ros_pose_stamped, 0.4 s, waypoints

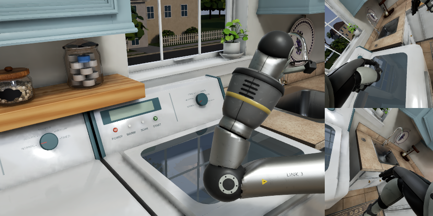R 498 74 1169, 0 0 -100, 100 0 0, 81, tips 13 -10 103, 18 89 104, 3 90 105, -11 90 102, -24 88 86. L 308 408 1223, 0 0 -100, -100 -1 0, 0, tips 28 -67 80, 24 -93 102, 4 -33 55, -8 -32 49, -18 -31 47. Camera -462 530 1499, 92 20 -34, 20 -98 -5
right_pose: {position: {x: 0.4981, y: 0.0739, z: 1.1686}, orientation: {x: -0.707, y: -0.707, z: 0.002, w: 0.000}}
right_gripper: {position: 0.0806}
right_thumb: {thumb_x: 0.0125, thumb_y: -0.0104, thumb_z: 0.1033}
right_index: {index_x: 0.0177, index_y: 0.0890, index_z: 0.1043}
right_middle: {middle_x: 0.0033, middle_y: 0.0896, middle_z: 0.1053}
right_ring: {ring_x: -0.0105, ring_y: 0.0899, ring_z: 0.1022}
right_little: {little_x: -0.0237, little_y: 0.0878, little_z: 0.0858}
left_pose: {position: {x: 0.3075, y: 0.4076, z: 1.2230}, orientation: {x: -0.709, y: 0.705, z: 0.000, w: 0.001}}
left_gripper: {position: 0.0000}
left_thumb: {thumb_x: 0.0279, thumb_y: -0.0667, thumb_z: 0.0796}
left_index: {index_x: 0.0238, index_y: -0.0927, index_z: 0.1019}
left_middle: {middle_x: 0.0044, middle_y: -0.0334, middle_z: 0.0550}
left_ring: {ring_x: -0.0081, ring_y: -0.0319, ring_z: 0.0495}
left_little: {little_x: -0.0184, little_y: -0.0313, little_z: 0.0466}

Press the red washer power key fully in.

right_pose: {position: {x: 0.4980, y: 0.0741, z: 1.1685}, orientation: {x: -0.707, y: -0.707, z: 0.002, w: 0.000}}
left_pose: {position: {x: 0.3201, y: 0.4732, z: 1.2047}, orientation: {x: -0.748, y: 0.662, z: 0.001, w: 0.046}}
left_thumb: {thumb_x: 0.0272, thumb_y: -0.0653, thumb_z: 0.0795}
left_index: {index_x: 0.0238, index_y: -0.0926, index_z: 0.1020}
left_middle: {middle_x: 0.0044, middle_y: -0.0340, middle_z: 0.0532}
left_ring: {ring_x: -0.0081, ring_y: -0.0321, ring_z: 0.0491}
left_little: {little_x: -0.0183, little_y: -0.0312, little_z: 0.0454}
